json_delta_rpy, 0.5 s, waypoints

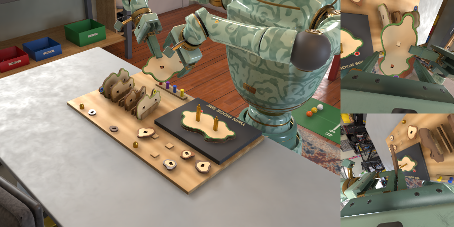R 487 -126 227, 11 75 -65, -10 -64 -76, 5. L 459 -79 223, -10 -64 -77, -4 -77 64, 95. Base. Camera 1154 757 755, -53 -64 -56, -78 62 3

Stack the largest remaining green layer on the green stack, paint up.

{"right": {"position": {"x": -0.2, "y": 0.1, "z": 0.3}, "rotation": {"roll": 0.1, "pitch": 0.0, "yaw": 0.0}, "grip": 0.00}, "left": {"position": {"x": -2.3, "y": -10.4, "z": -12.2}, "rotation": {"roll": -0.3, "pitch": 0.0, "yaw": 0.3}}, "base": {"forward": 0.0, "left": 0.1, "turn_left": 0.0}}
